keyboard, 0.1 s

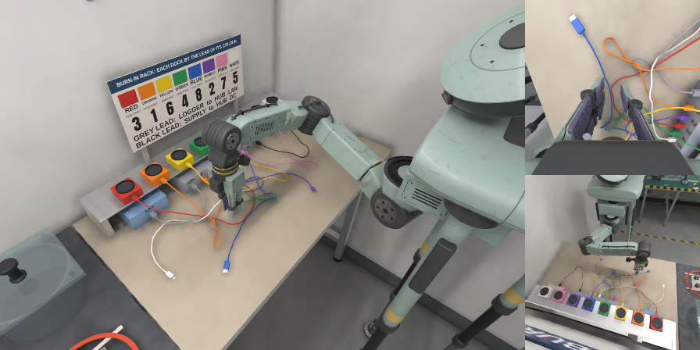R -96 628 556, 0 100 0, -79 0 62, 27. Base. Camera 1582, 0 67 74, 100 1 0

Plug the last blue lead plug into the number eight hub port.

> f4 s11 q4
